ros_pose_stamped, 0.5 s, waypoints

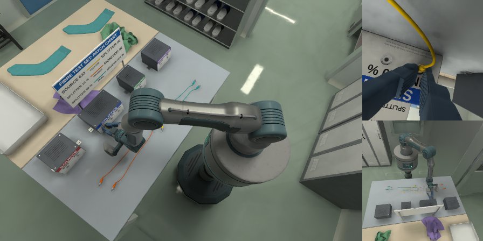R 674 241 53, 87 0 -49, 0 100 -1, 9. Base. Camera 202 390 1082, 13 -37 -92, -86 -50 8
pose: {position: {x: 0.6743, y: 0.2413, z: 0.0526}, orientation: {x: -0.002, y: 0.863, z: -0.004, w: 0.505}}
gripper: {position: 0.0091}
base: {forward: 0.0000, left: 0.0000, turn_left: 0.000}

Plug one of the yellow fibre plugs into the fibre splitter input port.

pose: {position: {x: 0.6735, y: 0.2411, z: 0.0527}, orientation: {x: 0.000, y: 0.861, z: 0.000, w: 0.508}}
gripper: {position: 0.0014}
base: {forward: -0.0001, left: 0.0000, turn_left: 0.000}
